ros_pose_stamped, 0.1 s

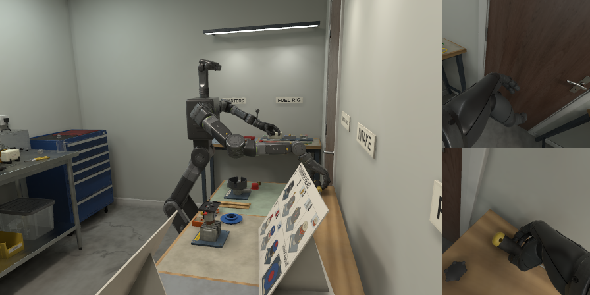R 632 -426 914, 0 2 -100, 99 -10 0, 26, tips 13 27 124, 22 68 125, 5 67 125, -13 65 122, -27 64 109. L 442 260 1063, 41 -71 -57, -87 -50 0, 55, tips 15 -12 125, 24 -82 126, 7 -82 125, -10 -41 66, -21 -39 59. Base. Camera 352 -1919 1420, -13 97 -20, 99 13 -3
right_pose: {position: {x: 0.6321, y: -0.4257, z: 0.9141}, orientation: {x: -0.743, y: -0.670, z: -0.007, w: 0.006}}
right_gripper: {position: 0.0258}
right_thumb: {thumb_x: 0.0135, thumb_y: 0.0266, thumb_z: 0.1240}
right_index: {index_x: 0.0217, index_y: 0.0675, index_z: 0.1254}
right_middle: {middle_x: 0.0046, middle_y: 0.0672, middle_z: 0.1250}
right_ring: {ring_x: -0.0126, ring_y: 0.0654, ring_z: 0.1218}
right_little: {little_x: -0.0273, little_y: 0.0639, little_z: 0.1092}
left_pose: {position: {x: 0.4422, y: 0.2599, z: 1.0628}, orientation: {x: 0.768, y: -0.445, z: 0.399, w: 0.231}}
left_gripper: {position: 0.0546}
left_thumb: {thumb_x: 0.0150, thumb_y: -0.0121, thumb_z: 0.1245}
left_index: {index_x: 0.0240, index_y: -0.0815, index_z: 0.1257}
left_middle: {middle_x: 0.0067, middle_y: -0.0817, middle_z: 0.1252}
left_ring: {ring_x: -0.0096, ring_y: -0.0406, ring_z: 0.0662}
left_little: {little_x: -0.0215, little_y: -0.0393, little_z: 0.0592}
base: {forward: 0.0000, left: 0.0000, turn_left: 0.000}

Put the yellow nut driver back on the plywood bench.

right_pose: {position: {x: 0.6318, y: -0.4262, z: 0.9089}, orientation: {x: -0.743, y: -0.670, z: -0.006, w: 0.006}}
right_gripper: {position: 0.0107}
right_thumb: {thumb_x: 0.0164, thumb_y: 0.0636, thumb_z: 0.1090}
right_index: {index_x: 0.0206, index_y: 0.0478, index_z: 0.1186}
right_middle: {middle_x: 0.0047, middle_y: 0.0567, middle_z: 0.1210}
right_ring: {ring_x: -0.0125, ring_y: 0.0592, ring_z: 0.1200}
right_little: {little_x: -0.0272, little_y: 0.0643, little_z: 0.1092}
left_pose: {position: {x: 0.4423, y: 0.2599, z: 1.0628}, orientation: {x: 0.767, y: -0.445, z: 0.400, w: 0.230}}
left_gripper: {position: 0.0547}
left_thumb: {thumb_x: 0.0152, thumb_y: -0.0122, thumb_z: 0.1245}
left_index: {index_x: 0.0239, index_y: -0.0812, index_z: 0.1257}
left_middle: {middle_x: 0.0066, middle_y: -0.0813, middle_z: 0.1252}
left_ring: {ring_x: -0.0096, ring_y: -0.0407, ring_z: 0.0664}
left_little: {little_x: -0.0211, little_y: -0.0393, little_z: 0.0590}
